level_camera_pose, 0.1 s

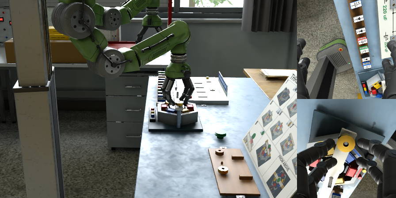R 111 453 1292, 0 100 0, -93 0 -36, 35, tips 19 -26 147, 18 25 147, -18 25 147, -18 -25 147. L 17 333 1773, 0 100 0, 95 0 -32, 126, tips 18 74 147, 18 -74 147, -18 -74 147, -18 74 147. Base. Camera 574, 0 33 94, 100 0 0
R528613573500600500407500464035t500500500i500500500m500500500r500500500 L504583693500600500595500468126t500500500i500500500m500500500r500500500 B500500500

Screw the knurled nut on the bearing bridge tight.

R526613572500600500424500435035t500499500i500501500m500499500
